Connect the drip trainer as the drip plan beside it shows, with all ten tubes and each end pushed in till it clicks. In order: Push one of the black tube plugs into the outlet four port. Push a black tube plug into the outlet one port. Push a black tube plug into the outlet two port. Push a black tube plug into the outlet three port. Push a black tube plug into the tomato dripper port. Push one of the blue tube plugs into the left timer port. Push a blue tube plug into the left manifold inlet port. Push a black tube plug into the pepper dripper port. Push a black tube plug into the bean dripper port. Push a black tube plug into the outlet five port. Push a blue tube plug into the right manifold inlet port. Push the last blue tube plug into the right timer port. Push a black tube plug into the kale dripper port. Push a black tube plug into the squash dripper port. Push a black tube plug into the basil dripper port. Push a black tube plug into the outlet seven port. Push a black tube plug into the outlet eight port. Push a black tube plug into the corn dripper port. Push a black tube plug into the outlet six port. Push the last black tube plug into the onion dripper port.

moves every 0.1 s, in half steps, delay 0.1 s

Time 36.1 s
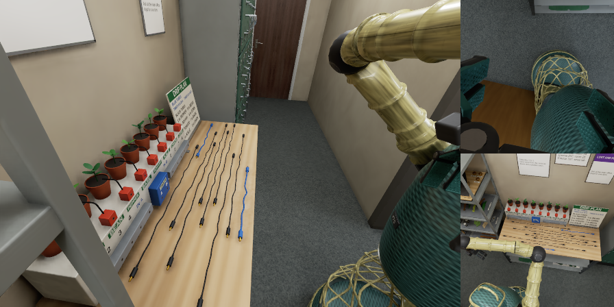C534 R579551293500600500542500591112e589517411

hold
R500494500
R500482500e500482500
R500464500e500464500
R502452499e500454500
R502450499e502454499
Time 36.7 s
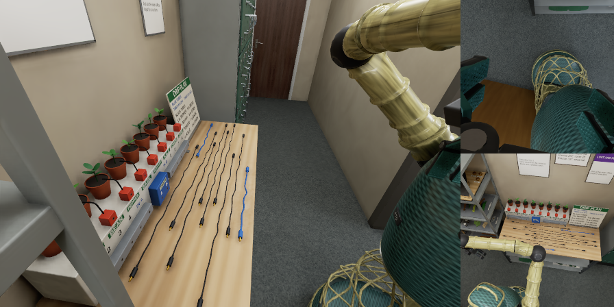C534 R579544293500600500542500591112e590510411

R500452500e502456499
R500458500e500460500
R500470500e497464502
Re497476502
R500498500
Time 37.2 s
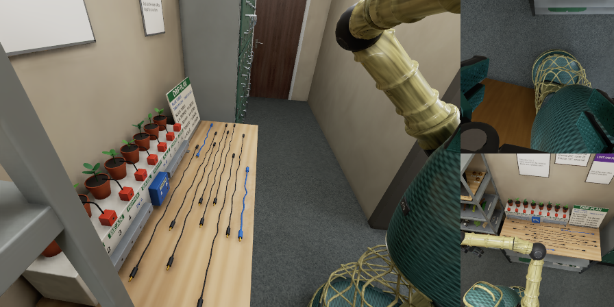C534 R579534293500600500542500591112e590501411

hold
hold
hold
hold
R499500498
R496502498498502501500
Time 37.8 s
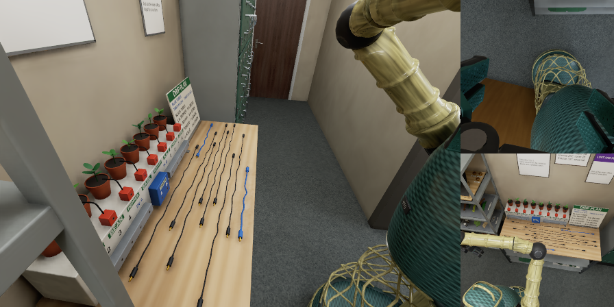C534 R579534293500600500542500591112e589500411

R489506496498502504500
R482510494495504506500
R477512490493506508500
R473512491492506509500
R466514489489506511500e503500510
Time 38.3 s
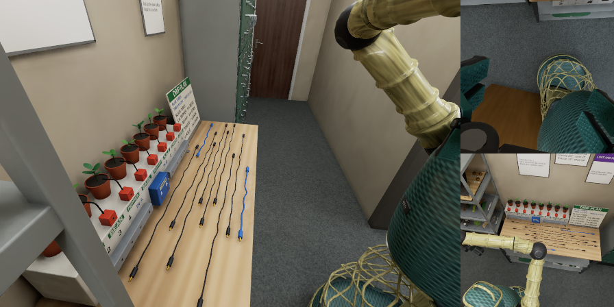C534 R574537291494600495546507589112e589501412

R460518488488508514500
R455518487487510515500
R449520484485508517500e501502514
R442520484483508521500e502500516
R439518484482508522500e502502519
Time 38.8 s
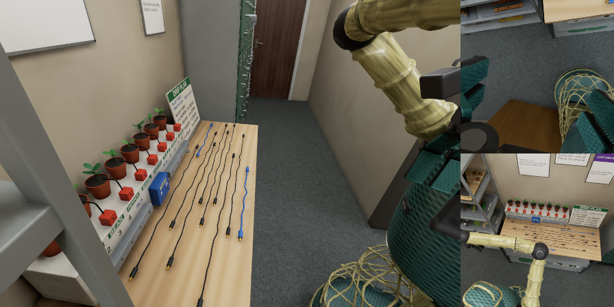C534 R561542287479596484550525583112e589501415

R438518485480508523500e503504520
R433518486478506524500e504504522
R432516487478504524500e503504523
R432512487477502526500e503502523
R432510487476500528500e504504525
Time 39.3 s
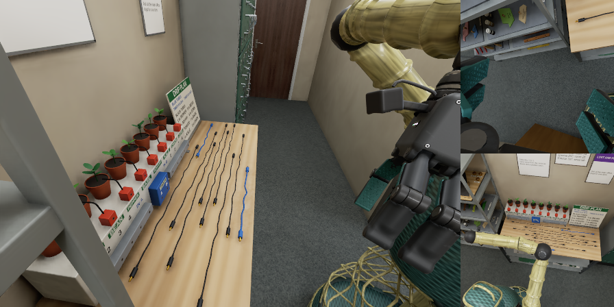C534 R542547284458585468546550573112e590502420

R436510489476496528500e504506528
R440508491476494528500e504506528
R448508492477490526500e504504528
R455508492477486526500e505506529
R462508494477482526500e506506531
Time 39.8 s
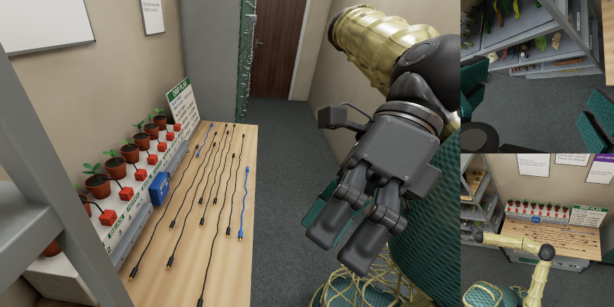C534 R528549281443566451528572564112e591504425

R474514495478480524500e505508529
R483514498480476523500e505508529
R493514498480474520500e505510532
R499506498479472516500e503512530
R500498497479472512500e501514527
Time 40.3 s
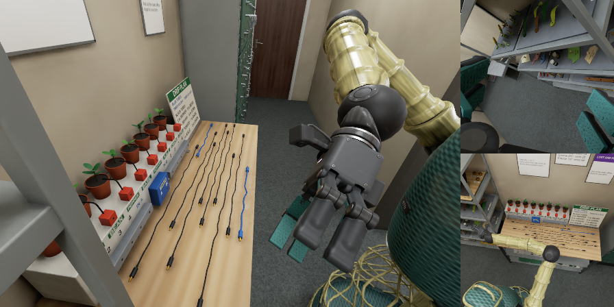C534 R523553280446540426497587550112e592506434

R500488497478476507500e500514523
R502484499478476502500e499514521
R505488504483476498500e499514521
R512494509488474497500
R515506513494474495500e499514518
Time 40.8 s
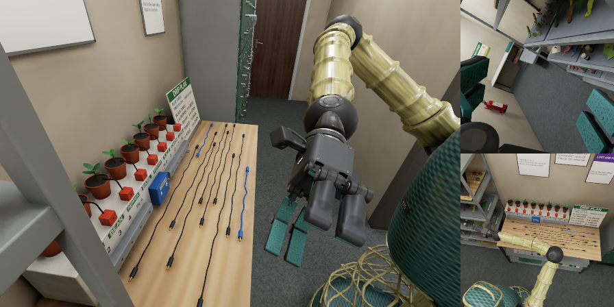C534 R524550280462526411486593534112e592509439

R516518518499474493500e499512516
R518532524504472489500e501512517
R517540532510474487500e499514518
R515548539516478488500e499512516
R512556544522480486500e501510514
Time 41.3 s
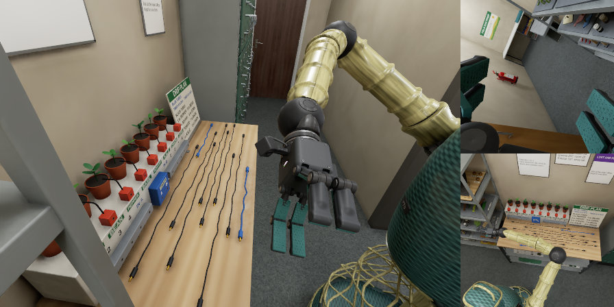C534 R529559288488533406487593535112e592513445

R508562549526482485500e500510513
R504566558529486485500e500510513
R499568564532490485500e500510513
R496568569535494486500e501508512
R491570573537498486500e500508510
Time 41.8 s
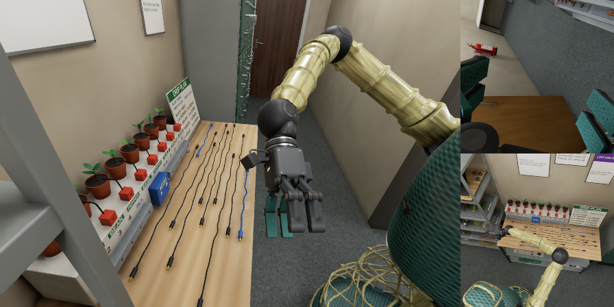C534 R530575303503555416494584555112e592516449

R487568578539502488500e501508512
R483566582540504489500e502506509
R481562586540506489500e501504507
R479558584539510492500e501504507
R478552586539512495500e502504506
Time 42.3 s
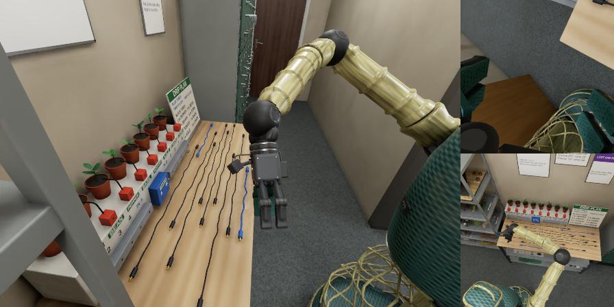C534 R525595327508582443507557582112e592520453

R477546584538512496500e502506506
R475540582536514497500e501504504
R476534580534516499500e501502504
R478530576532516498500e501502504
R480526572530514499500e500504503
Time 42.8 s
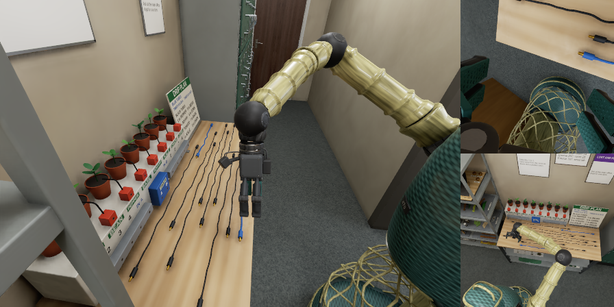C534 R519606350505595471521528594112e593522456

R479520567527514502500e500504503
R481516560524514502500e501502504
R483512553521514501500e500502503
R487510545520512502500e500500500
R488508537517508502500e500500500
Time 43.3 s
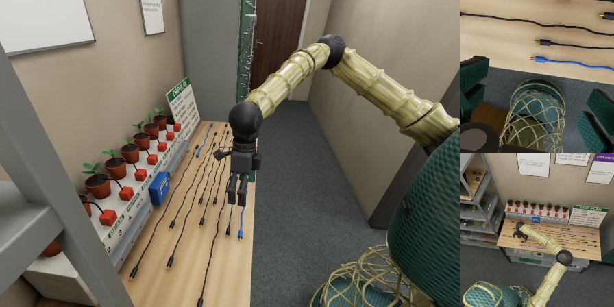C534 R514610366502599490532509594112e593523457

R491504530512506503500e500500500
R493504523510506503500e500500500
R495502516508504501500
R497500510
R500500503503502500500e500504503
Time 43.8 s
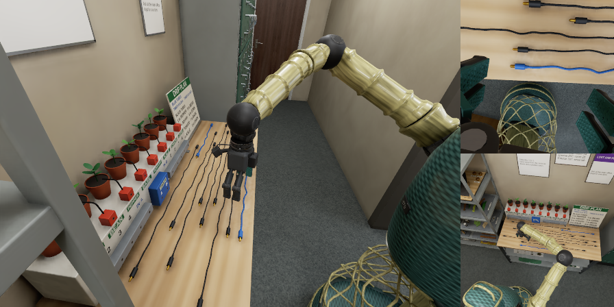C534 R512612373500600500537500593112e593523457

Re500506503
hold
hold
hold
hold
